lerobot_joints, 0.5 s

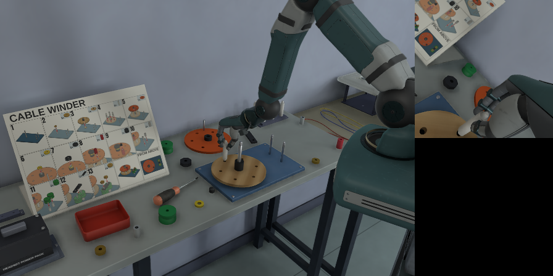R joints 15 47 124 -36 0, 555 -121 98, 14 -4 -99, 96 -26 15, 8, tips 15 35 124, 24 57 125, 7 58 125. Torso joints 792. Base. Camera 41 937 787, 42 -76 -49, -86 -50 3
{"j1.pos": 15.4, "j2.pos": 46.6, "j3.pos": 124.0, "j4.pos": -36.1, "j5.pos": -0.4, "grip.pos": 8, "thumb_x.pos": 14.9, "thumb_y.pos": 34.9, "thumb_z.pos": 124.1, "index_x.pos": 23.7, "index_y.pos": 57.3, "index_z.pos": 125.2, "middle_x.pos": 6.9, "middle_y.pos": 57.9, "middle_z.pos": 125.2, "t1.pos": 791.6, "forward.pos": 0.0, "left.pos": 0.0, "turn_left.pos": 0.0}

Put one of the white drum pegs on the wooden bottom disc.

{"j1.pos": 15.4, "j2.pos": 48.5, "j3.pos": 124.3, "j4.pos": -39.7, "j5.pos": -0.6, "grip.pos": 0, "thumb_x.pos": 16.3, "thumb_y.pos": 54.5, "thumb_z.pos": 117.1, "index_x.pos": 21.6, "index_y.pos": 47.6, "index_z.pos": 121.6, "middle_x.pos": 6.2, "middle_y.pos": 48.8, "middle_z.pos": 121.2, "t1.pos": 791.6, "forward.pos": 0.0, "left.pos": 0.0, "turn_left.pos": 0.0}
